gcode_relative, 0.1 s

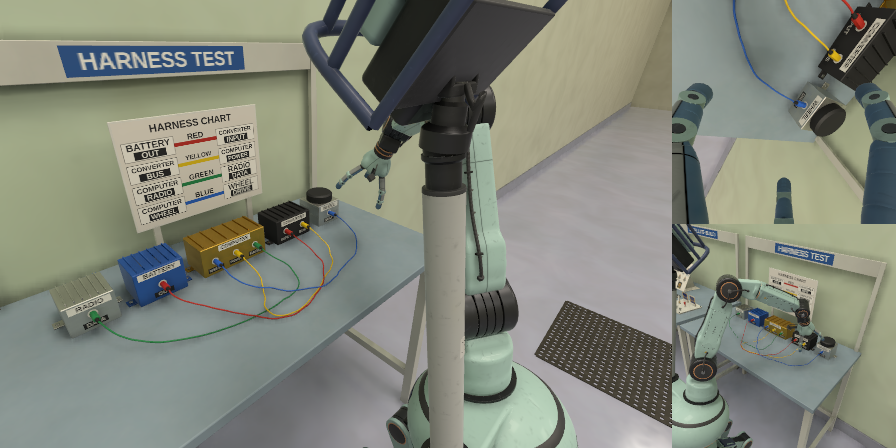R 470 -248 205, 47 0 -88, 88 1 47, 142, tips 0 -82 146, 71 41 147, -71 41 147. Base. Camera -214 593 638, 61 -64 -46, -72 -70 2

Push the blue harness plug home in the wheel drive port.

M2
